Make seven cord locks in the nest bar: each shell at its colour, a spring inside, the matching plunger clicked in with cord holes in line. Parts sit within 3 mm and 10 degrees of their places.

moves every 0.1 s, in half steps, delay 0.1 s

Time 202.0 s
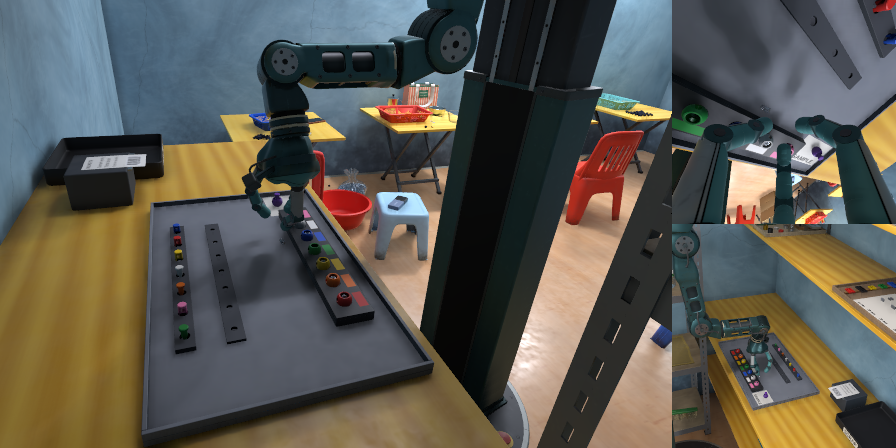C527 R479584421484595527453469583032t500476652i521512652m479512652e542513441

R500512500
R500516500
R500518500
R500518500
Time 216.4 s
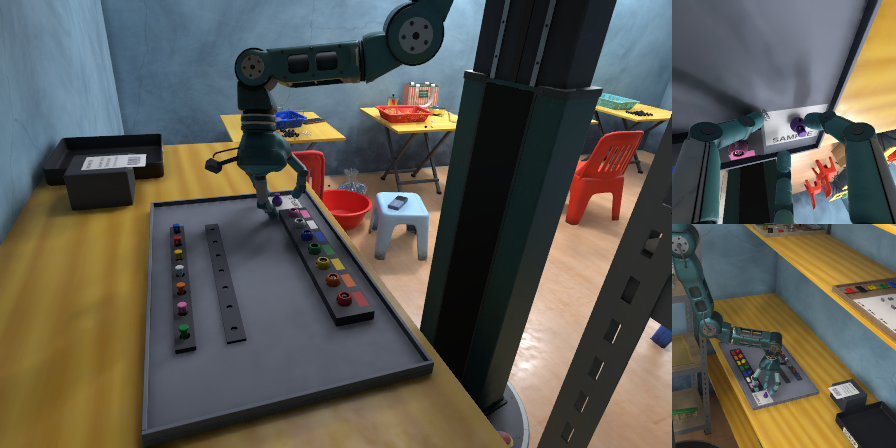C527 R475589449517593533514464592055t500464653i531518652m469518653e531511444

R497500509
R495500510
R497500509
hold
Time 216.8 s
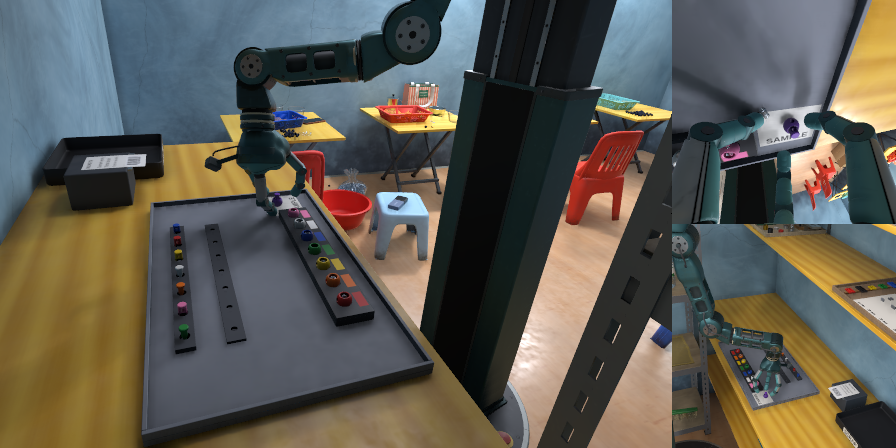C527 R474589451517593533514464592055t500464653i531518652m469518653e530510445

hold
hold
hold
hold
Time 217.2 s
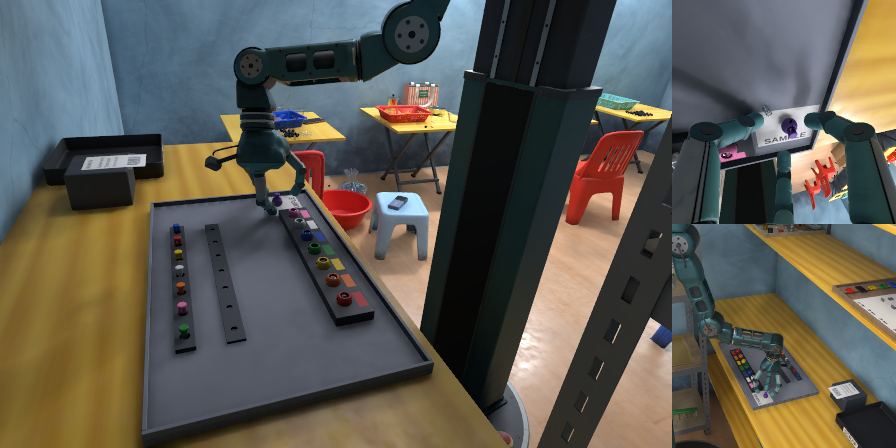C527 R474589451517593533514464592055t500464653i531518652m469518653e530510445

hold
R499498498
R499494498
R499486498
R501480497
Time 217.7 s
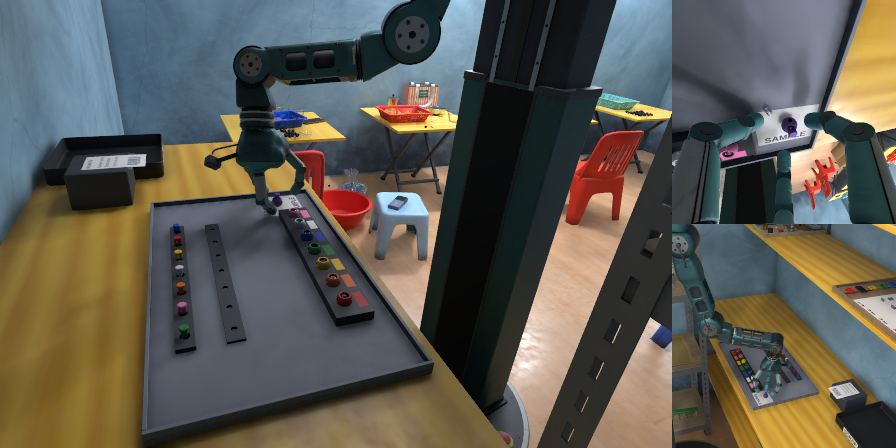C527 R474587451517593533514464592055t500464653i531518652m469518653e530510445

R499472498498500501500
R499466498494498502500
R497464497487494506500
R496466495480492511500
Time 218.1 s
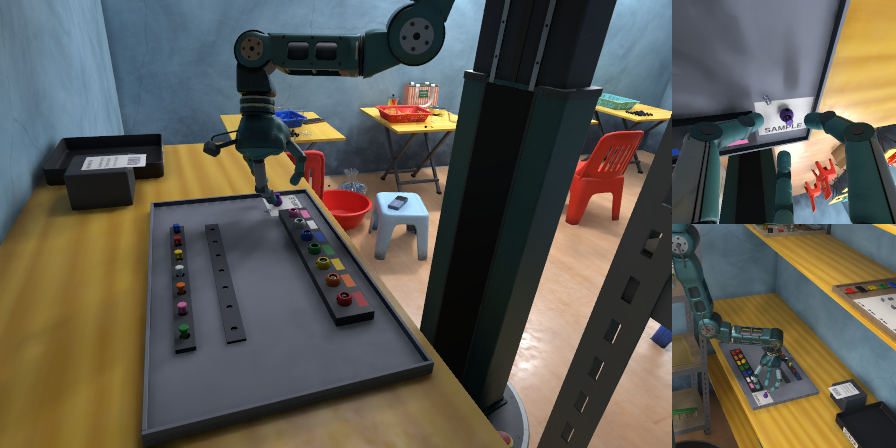C527 R473580450514595529513469594055t500464653i531518652m469518653e533511445

R495474491473490513500
R494482489467486513500
R494488489468488513500
R495494491474490511500
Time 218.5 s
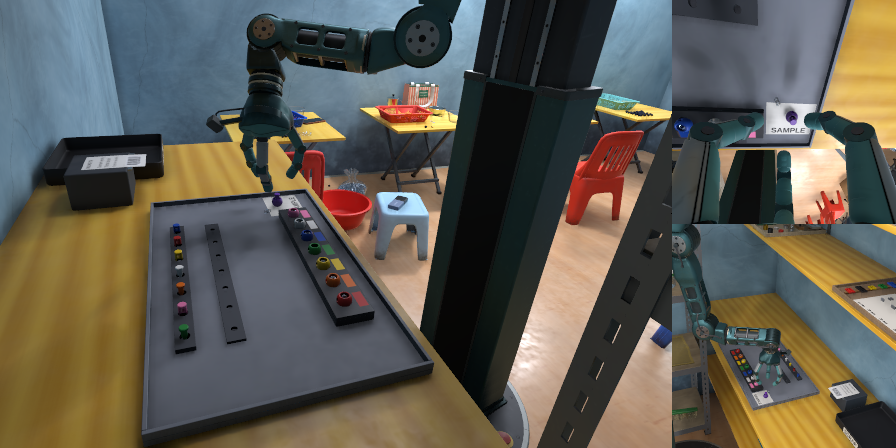C527 R472576447503600508507492599055t500464653i531518652m469518653e536512447

R496498495485494505500
R499500498492496503500
hold
hold
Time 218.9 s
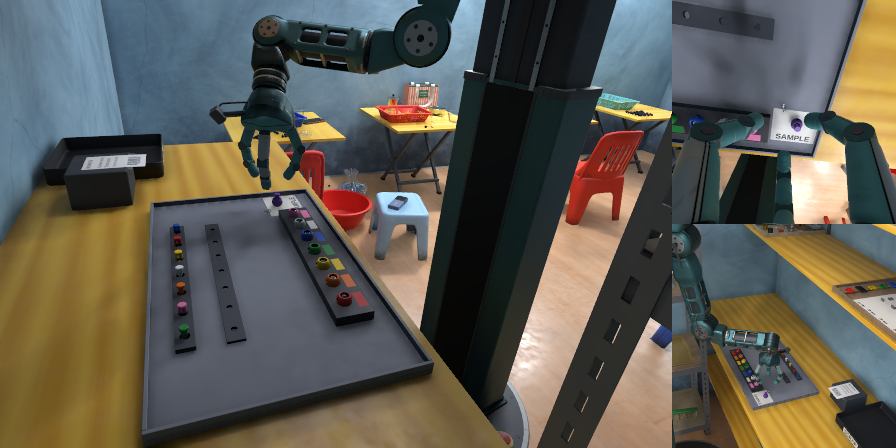C527 R472576446499600500503500600055t500464653i531518652m469518653e536512448

hold
Rt500497501i502501501m498501501
Rt500486503i512507503m488507503
Rt500469503i527516503m473516503
Rt500462500i536521500m464521500
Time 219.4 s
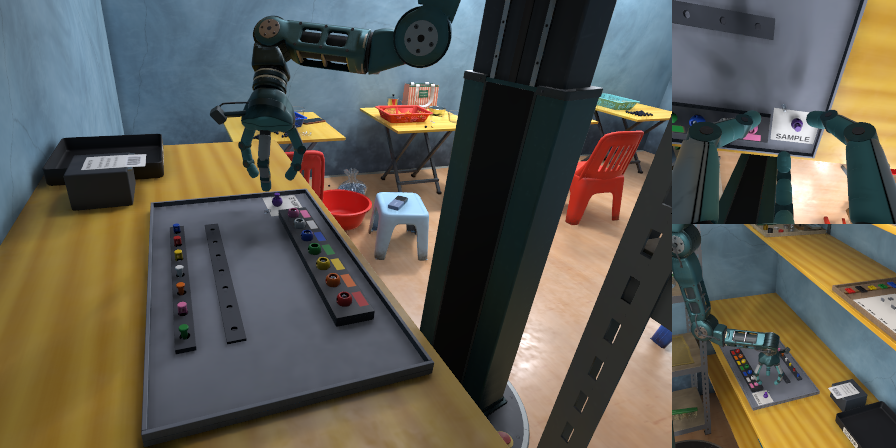C527 R472576446500600500503500600081t500450656i542524655m458524656e536512448

Rt500467497i531518497m469518497
Rt500479496
hold
hold
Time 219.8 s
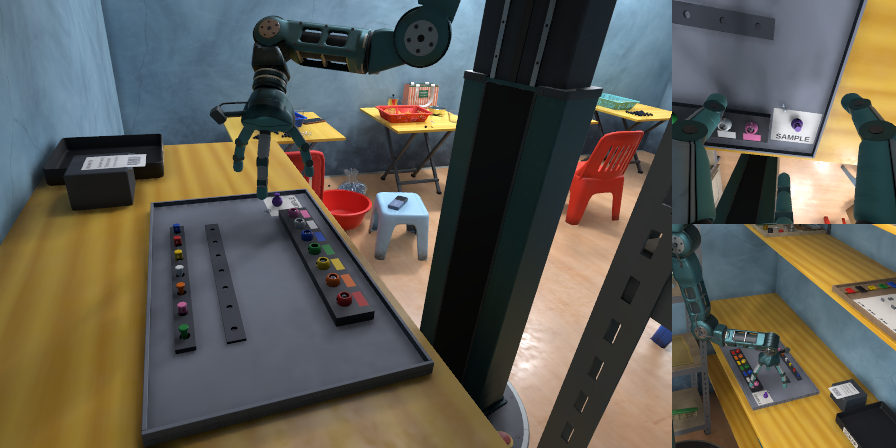C527 R472576446500600500503500600148t500416653i572542653m428542653e536512448

Rt500499500
hold
hold
Rt500509500i495497500m504497500
Rt500513500i490494500m509495500
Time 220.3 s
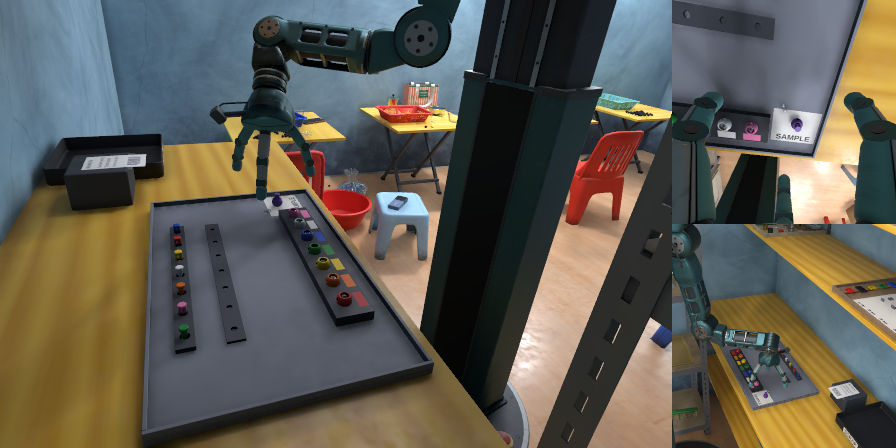C527 R472576446500600500503500600148t500417653i572541653m428541653e536512448

Ri490494500m509495500
Rt500508499i491495499m509495499
Rt500505500i490495500m509495499
Rt500505500i490494500m509495499
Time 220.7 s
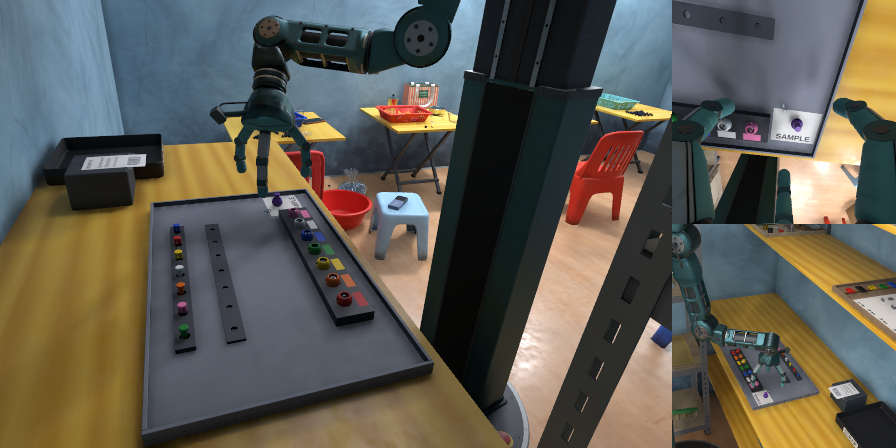C527 R472576446500600500503500600121t500431652i559534652m440534653e536512448

Rt500505500i489494500m510494500
Rt500507500i490494500m511494500
Rt500508500i490494500m511494500
Rt500508500i490494500m510494500
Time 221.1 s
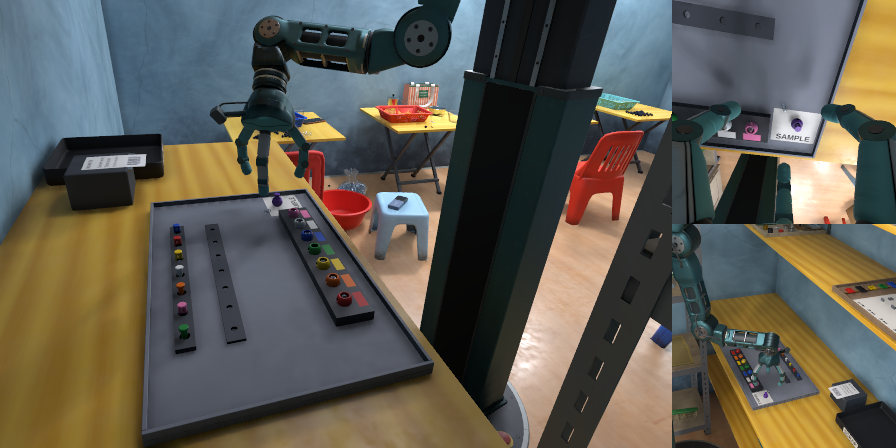C527 R472576446500600500503500600097t500438653i547527652m452527652e536512448

Rt500508500i490494497m511494498
Rt500508500i490494492m510494494
Rt500509500i490494488m510494490
Rt500509500i489494487m511494486
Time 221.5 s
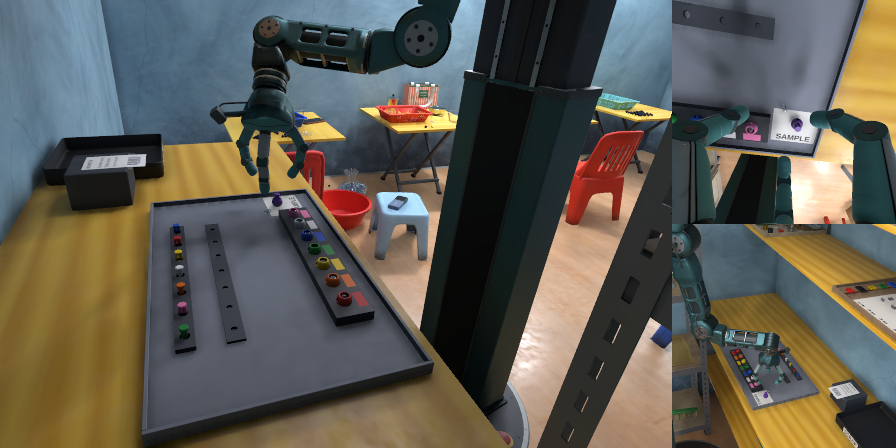C527 R472576446500600500503500600070t500448653i533519645m465520647e536512448

Rt500512494i490494491m510494489
Rt500512490i491495495m510495494
Rt500511487i492495498m509495498
Rt500512489i490494500m510494500
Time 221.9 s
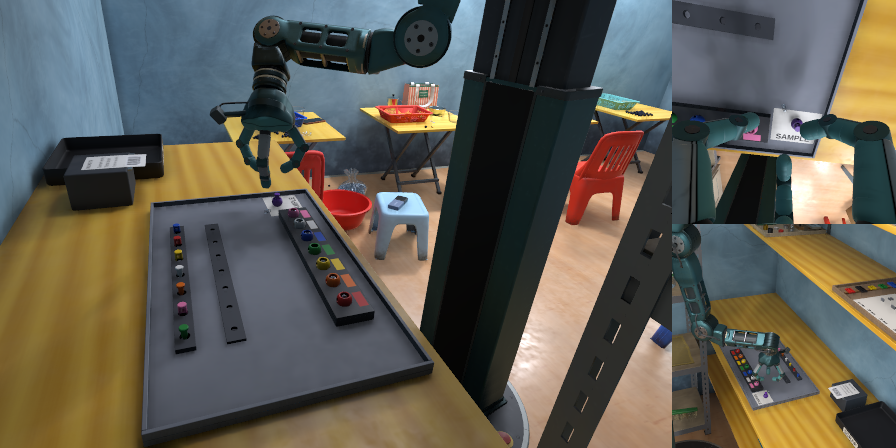C527 R472576446500600500503500600043t500463643i522513637m477513637e536512448

Rt500510493i496497500m505497500
Rt500508497i496497500m505497500
Rt500506499
Rt500505500i498499500
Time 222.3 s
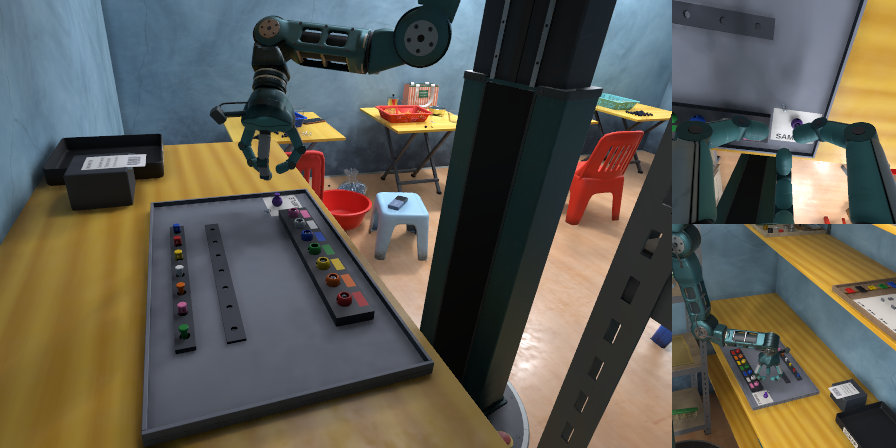C527 R472576446500600500503500600026t500474637i516509637m484509637e536512448

Rt500506500
Rt500506500
Rt500505500
Rt500501499i497498498m502499498
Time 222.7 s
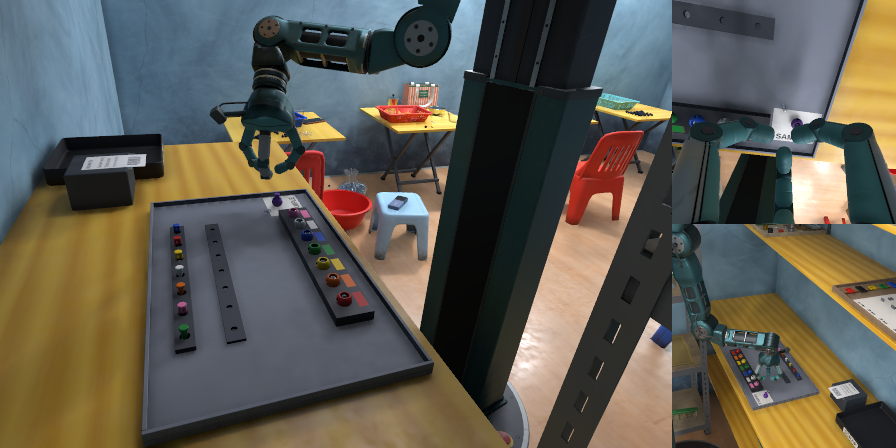C527 R472576446500600500503500600019t500481637i515509637m485509637e536512448

Rt500503498i493496496m506496496
Rt500501500i501500500m499500500
Ri502501501m498501501
hold
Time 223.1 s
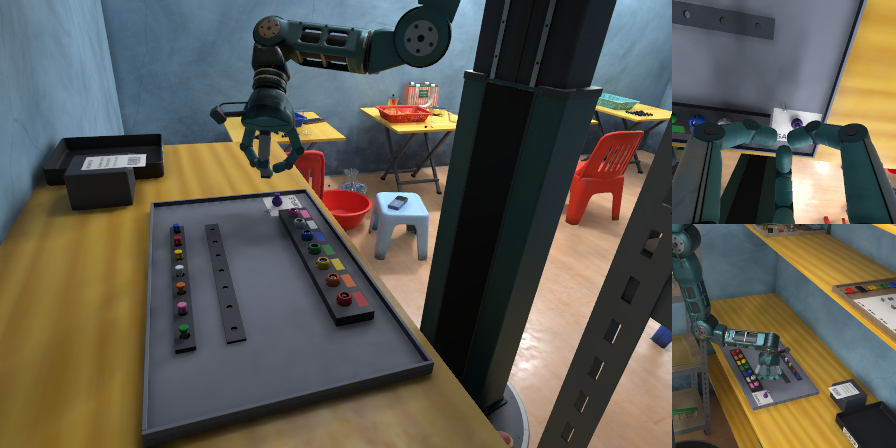C527 R472576446500600500503500600016t500483636i513508635m486508635e536512448

hold
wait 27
R500502500
hold
R500512500
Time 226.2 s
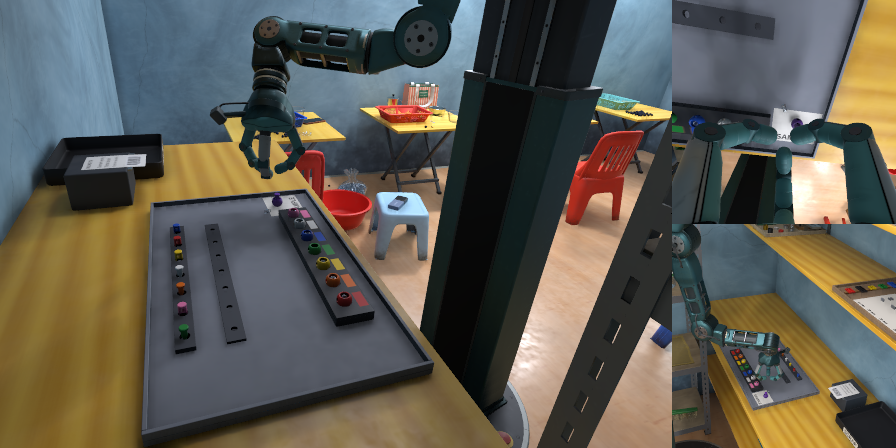C527 R472576446500600500503500600018t500482636i515508636m485509636e536512448

R500528500
R500542500
R500550500
R500544500
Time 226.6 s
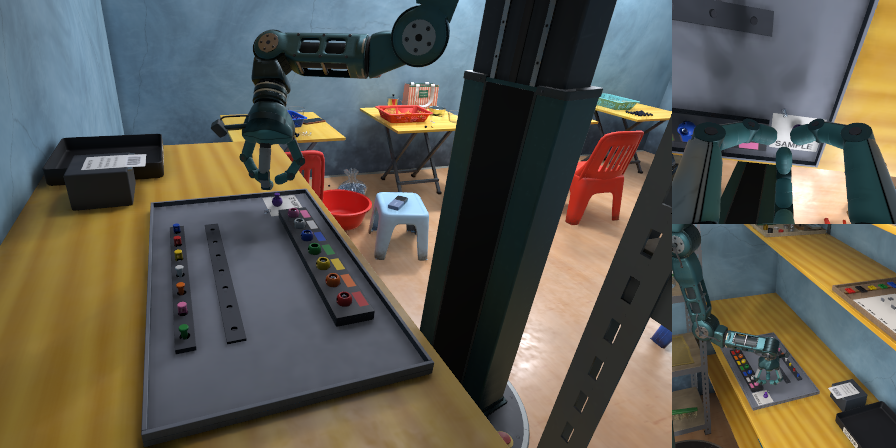C527 R472584446500600500503500600018t500482636i515508636m485509636e535511448

R500528500
R500514500
hold
hold
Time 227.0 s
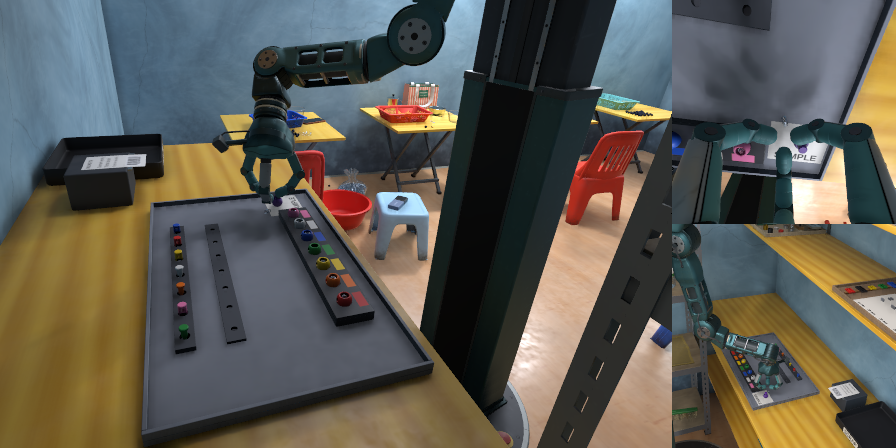C527 R472588446500600500503500600018t500482636i515508636m485509636e534511448

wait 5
R496502499500496500500
R493504498500492500500
R495512497
R497520499500496500500
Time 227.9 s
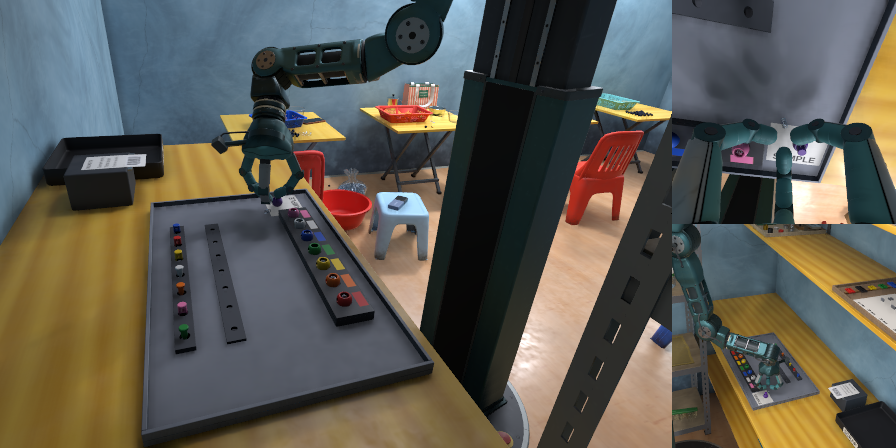C527 R471589446500600500500500600018t500482636i515508636m485509636e532511449

R498526501
R500526500
R500520500
R498512501
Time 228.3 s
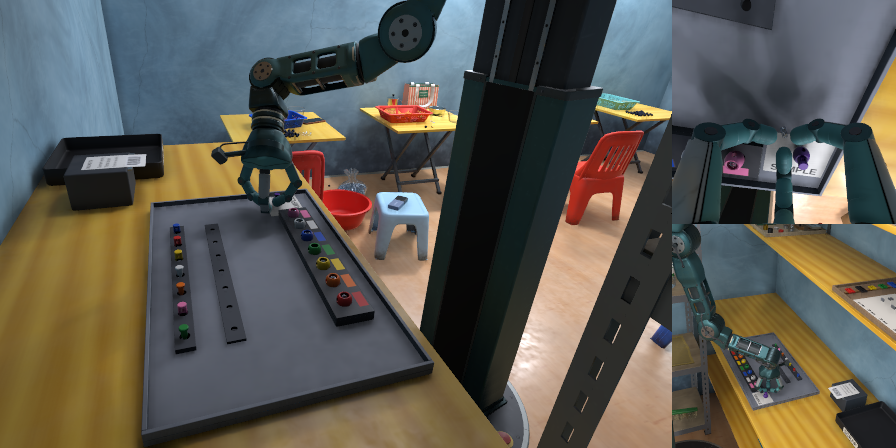C527 R471594446500600500499500600018t500482636i515508636m485509636e529510449

R498508501
R500506500
R502504499
hold
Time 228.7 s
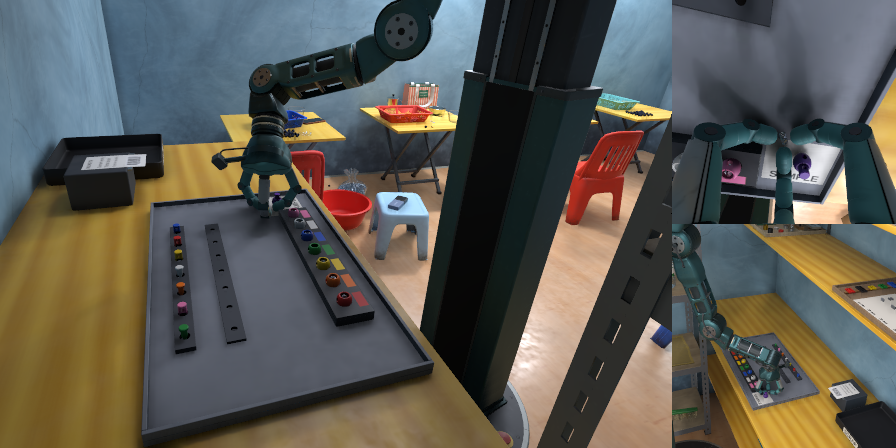C527 R470596446500600500499500600018t500482636i515508636m485509636e528510450

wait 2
Rt500505500i496498500m504498500
hold
Rt500505500i496498500
Rt500504500i496498500m504498500
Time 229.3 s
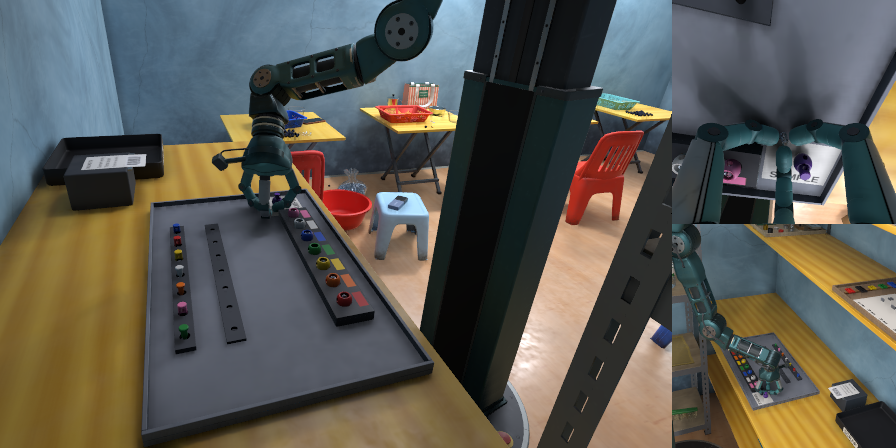C527 R470596446499600500499500600011t500487636i512507636m488507636e528510450

Rt500504500i496498500m504498500
Rt500504500i496498500
Rt500499500i501500500m504498500
Rt500501499i497499498m501499499
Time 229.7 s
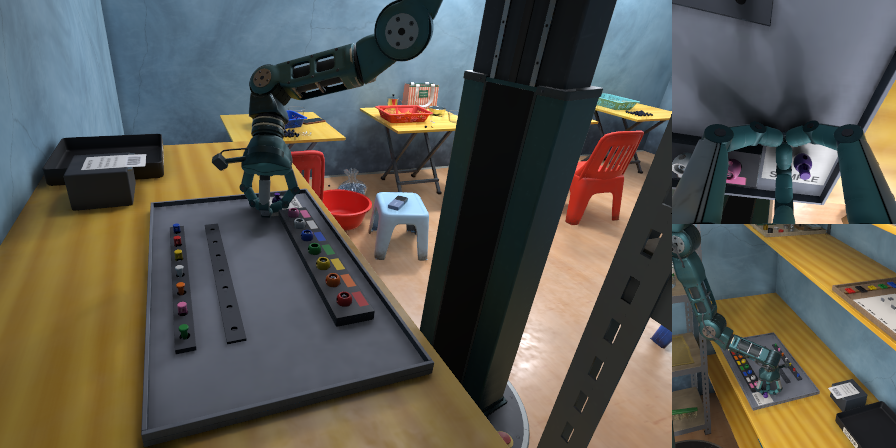C527 R470596446499600500499500600005t500490637i510506637m491505636e528510450

Rt500503497i495497496m502499497
Ri496497497m502499498
hold
hold
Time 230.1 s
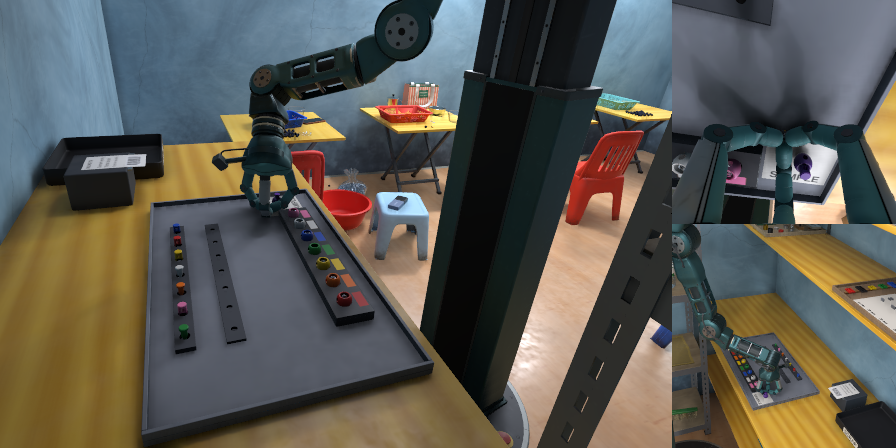C527 R471596446500600500499500600004t500489636i510506637m493504634e528510450

hold
hold
hold
R500498500
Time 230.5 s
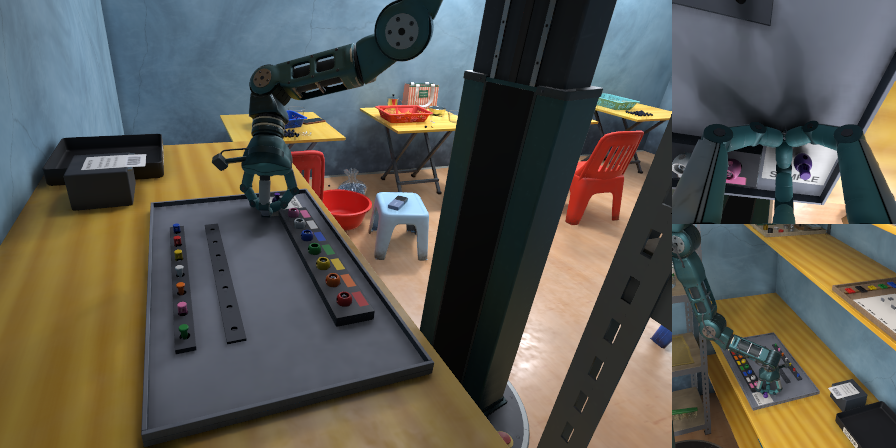C527 R471596446499600500499500600003t500489636i510506637m493504635e528510450

R500492500
R500488500
R500482500
R500474500
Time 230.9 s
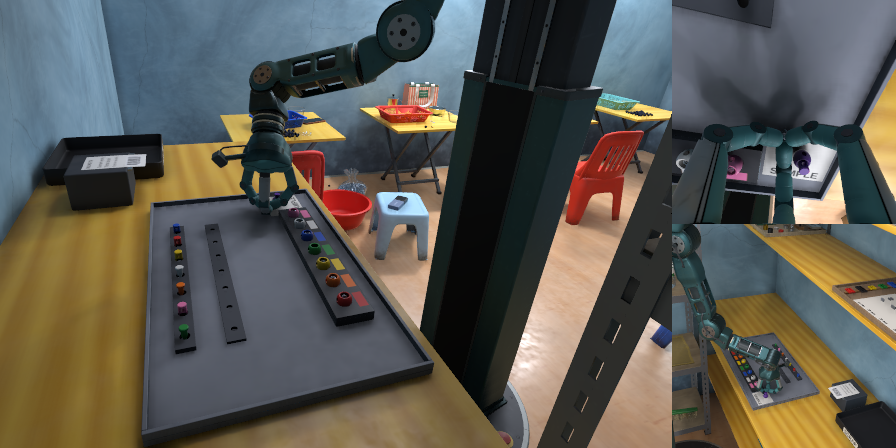C527 R470594446499600500499500600003t500489636i510506637m493504635e530510449

R502470499
R503470497
R505472490
R509476482
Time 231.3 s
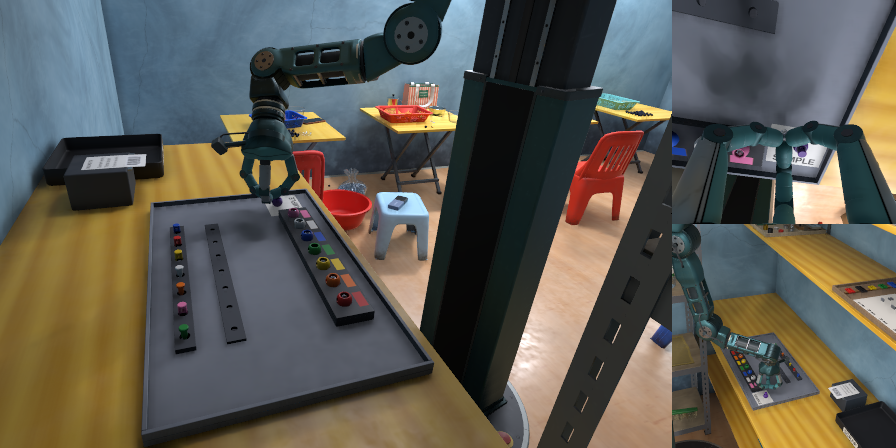C527 R471587445499600500499500600003t500489636i510506637m493504635e533511448

R518482471
R523488461
R530494450
R535498442
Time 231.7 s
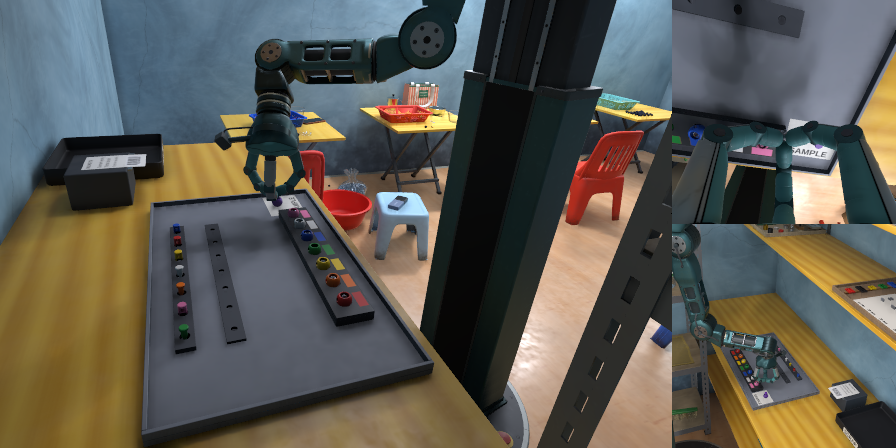C527 R476584437500600501499499600003t500489636i510506637m493504635e540512446

R540500436
R540500432
R542500429
R542500431
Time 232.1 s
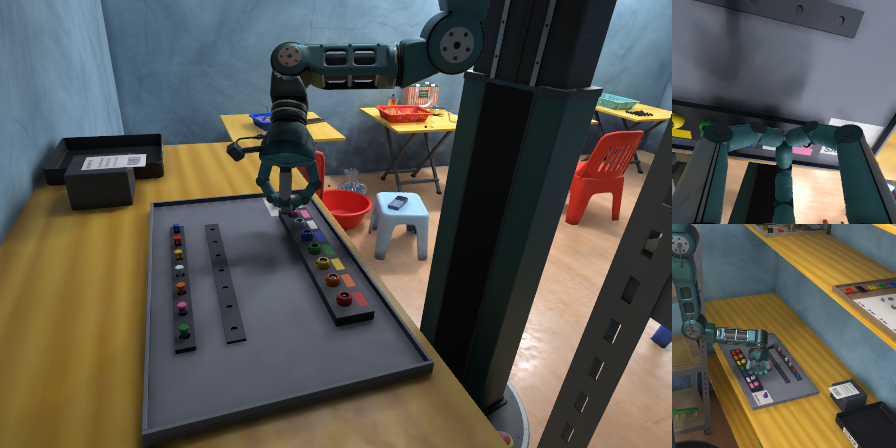C527 R484584423499600501499499600003t500489636i510506637m493504635e549513444

R539500434
R535500440
R530500450t500503499m501499499
R524500458
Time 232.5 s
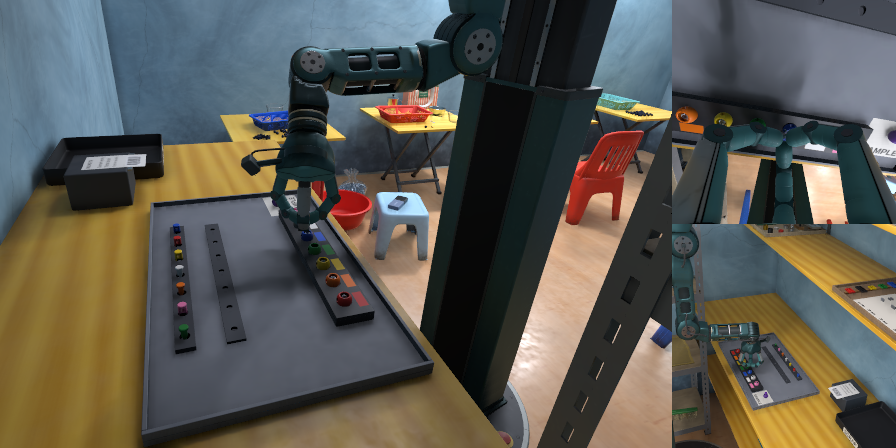C527 R492584410499600501499499600003t500489636i510506637m493504635e554513445

R518500471
R513500481
R507500489
hold
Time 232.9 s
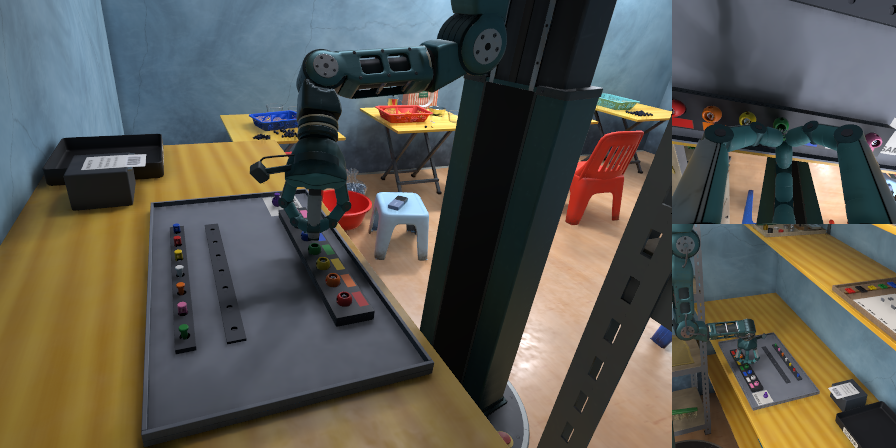C527 R495584405500600501499499600003t500490637i510506637m493504635e556513445

R499500498
hold
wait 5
R503502501
R503504503
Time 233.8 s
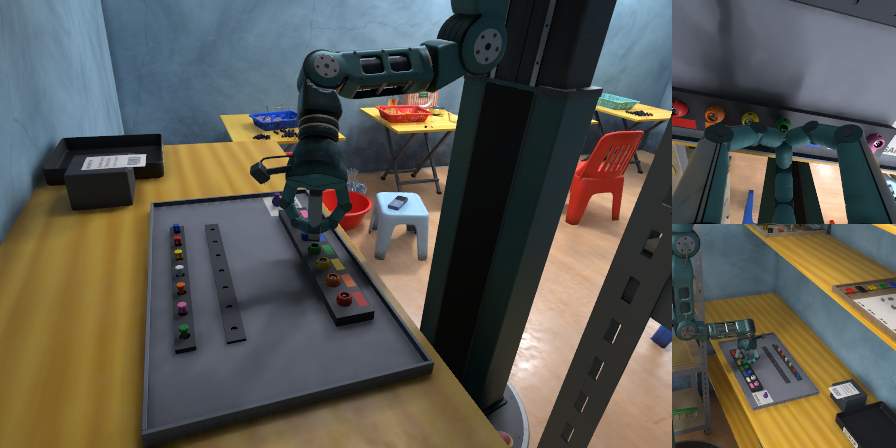C527 R495584405500600500499500600003t500490637i510506637m493504634e556513445

R503510503
R503514501
R502516499
R500516500
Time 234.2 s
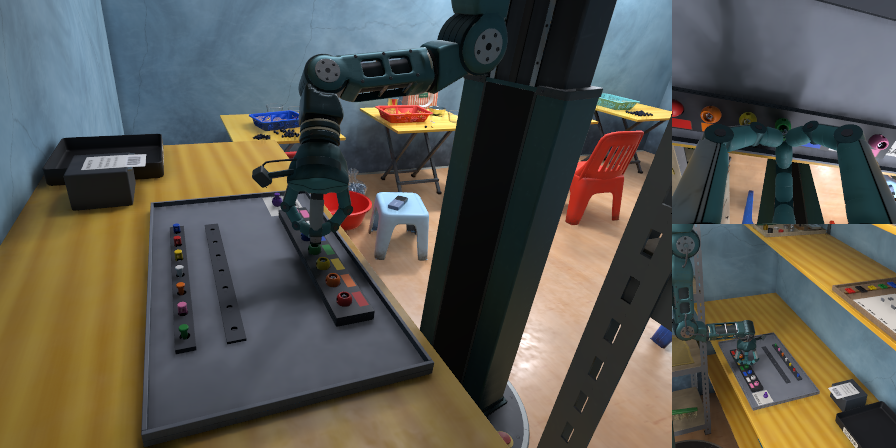C527 R496587405500600500499500600003t500490637i510506637m493504634e556513445

R499512498
R500508500t500502499i497498498
R500504500t500501500i499499500
Rt500499500i501500500m499500500
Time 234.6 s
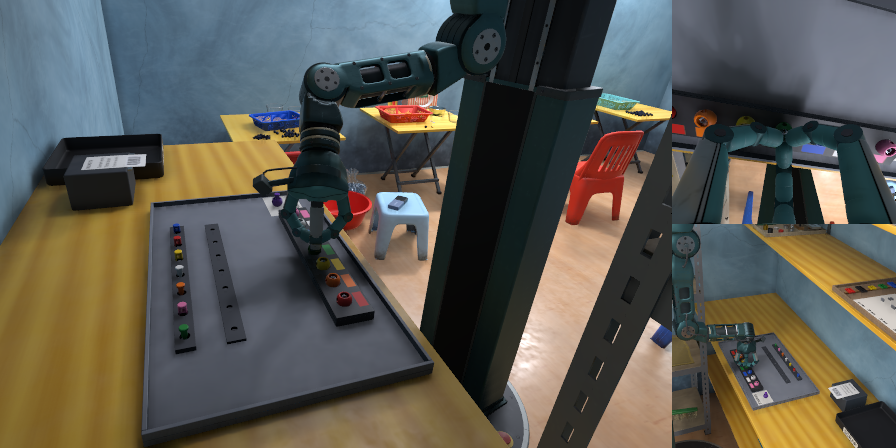C527 R496589405500600500498500600003t500489637i510506637m494504634e555513445

Rt500498500i501501500m498501500
Ri502501499m497501500
Rt500497499i503502499m497502500
Rt500496499m495503501
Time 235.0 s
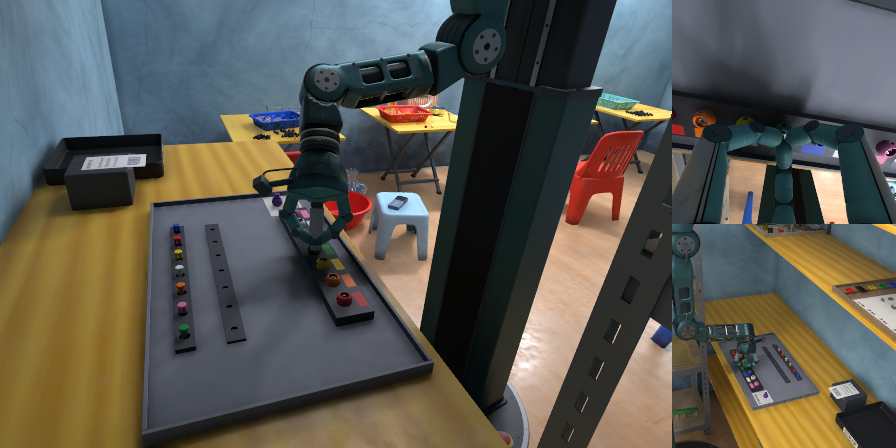C527 R496589405500600500499500600006t500488637i511507637m492505634e555513445

Rm495503502
Rt500498500
hold
hold
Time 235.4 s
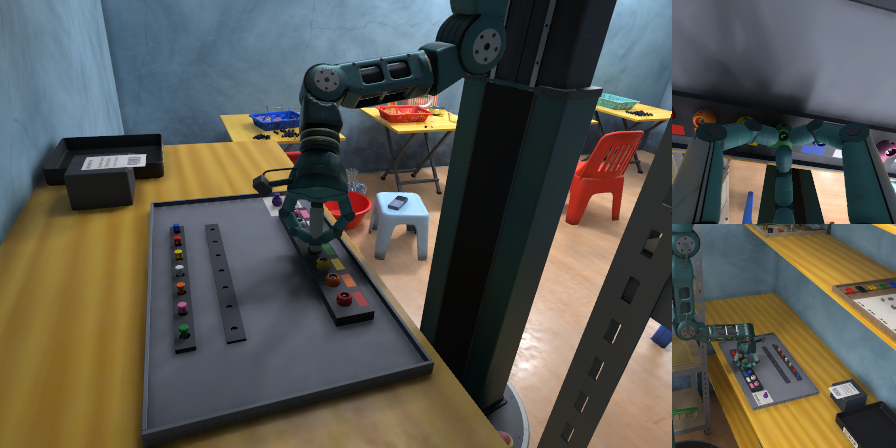C527 R496589405500600500499500600015t500484636i514508636m487508636e555513445

hold
R495498497t500498500i502501500m498501500
R488494496500504500500
R469492489500510500500
R447492480500516500500
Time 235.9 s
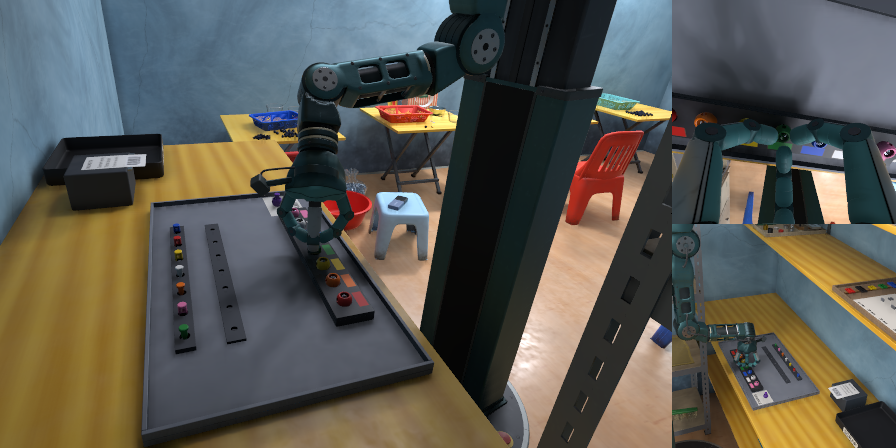C527 R494588404500600500501500600018t500482636i515509636m485508636e553513444

R421496472500524500500
R404498465500532500500
R396498461500534500500
R394498460500534500500
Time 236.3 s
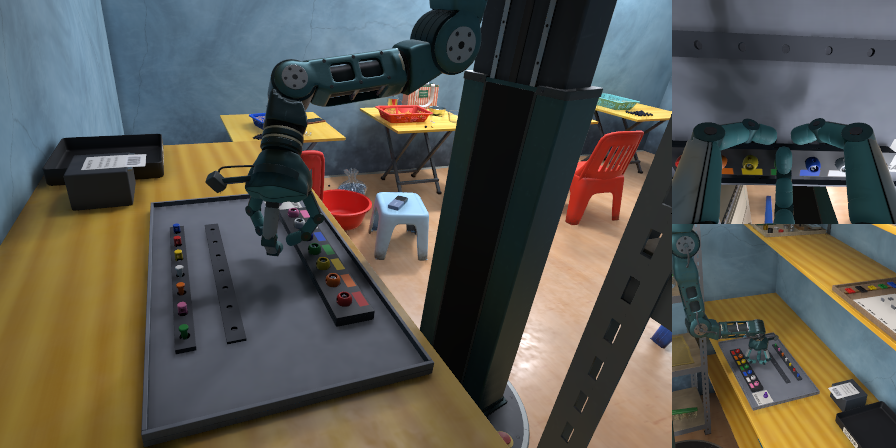C527 R476588398500600500520500598019t500482636i515509636m485509636e536512437

R394500462500534500500
R399500464499534503500
R416500469499528503500
R437502477500520500500
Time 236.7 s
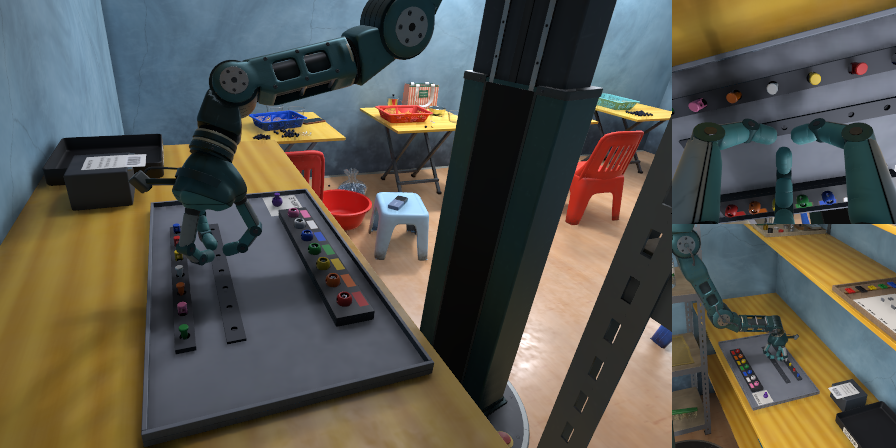C527 R454588389500600500544500590019t500482636i515509636m485509636e516504428

R461502486500512500500
R483502493501506502500
R495502497
hold
